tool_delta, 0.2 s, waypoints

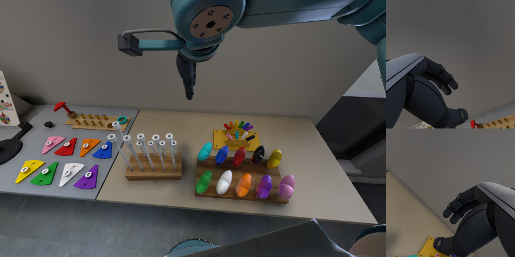R -9 196 312, -1 99 10, -1 -10 99, 36, tips 15 21 124, 24 72 125, 6 72 125. L -396 -33 301, -8 94 34, 21 35 -91, 36, tips 15 -21 124, 24 -72 125, 7 -72 125. Base. Head -13 48. Camera 623, 0 74 67, 100 0 0

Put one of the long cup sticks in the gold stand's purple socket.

R535485539506500505501t500499501i499501500m500500500 L500500500500500500499t500499500i500500500m500501500 B500500500
